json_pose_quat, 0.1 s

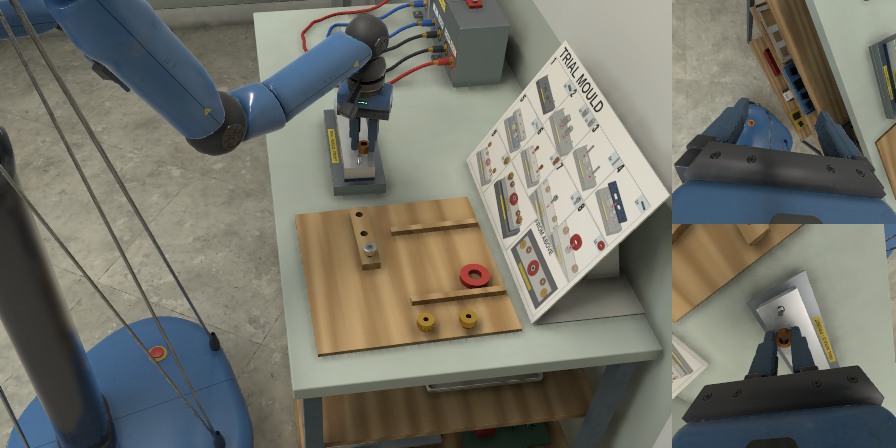R 542 -59 82, 0 0 -100, -82 57 0, 22. L 199 233 124, 49 7 -87, 55 -80 24, 94. Base. Camera 34 -1085 968, 29 66 -69, 92 -40 0
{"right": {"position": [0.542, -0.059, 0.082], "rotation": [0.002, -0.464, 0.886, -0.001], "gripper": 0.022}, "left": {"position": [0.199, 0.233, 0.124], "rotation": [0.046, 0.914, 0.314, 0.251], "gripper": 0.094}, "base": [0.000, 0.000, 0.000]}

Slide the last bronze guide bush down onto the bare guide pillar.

{"right": {"position": [0.541, -0.059, 0.076], "rotation": [0.000, -0.448, 0.894, 0.001], "gripper": 0.000}, "left": {"position": [0.200, 0.233, 0.124]}}
